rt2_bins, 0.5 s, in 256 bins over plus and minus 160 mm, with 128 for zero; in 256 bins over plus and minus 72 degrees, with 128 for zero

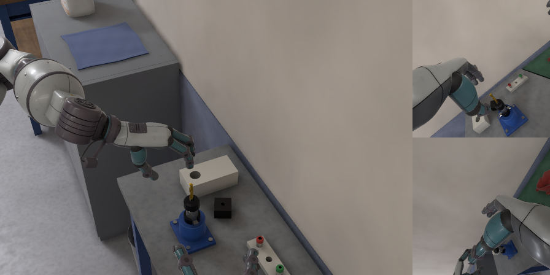R 691 -182 362, 23 96 17, 92 -16 -36, 119, tips 21 -14 152, 30 130 154, 6 130 155. L 698 152 278, 37 -1 -93, -92 13 -37, 70, tips 22 -13 153, 34 -103 155, 9 -103 154. Base. Camera 491 -685 1123, 25 71 -66, 94 -34 0

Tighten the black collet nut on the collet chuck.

0 128 128 128 128 128 128 0 128 128 128 128 128 128 128 128 128 113 130 131 127 120 128 106 128 128 128 128 128 128 128 128 128 128 128 128
